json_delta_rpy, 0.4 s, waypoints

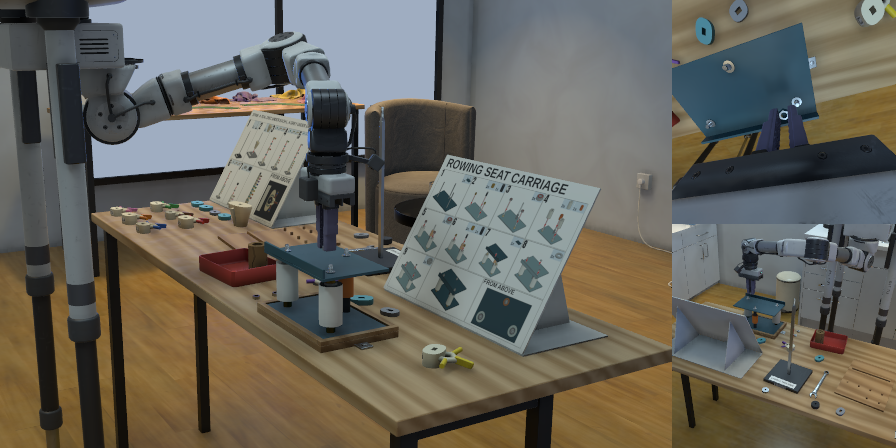R 449 -470 169, 0 2 -100, -7 -100 -2, 12. Base. Camera -299 -1731 539, 51 83 -23, 85 -52 0

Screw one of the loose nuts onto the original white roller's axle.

{"arm": {"position": {"x": -4.2, "y": -18.5, "z": 0.0}, "rotation": {"roll": -0.3, "pitch": 0.2, "yaw": 3.0}, "grip": 0.06}, "base": {"forward": 0.2, "left": -0.4, "turn_left": 0.1}}
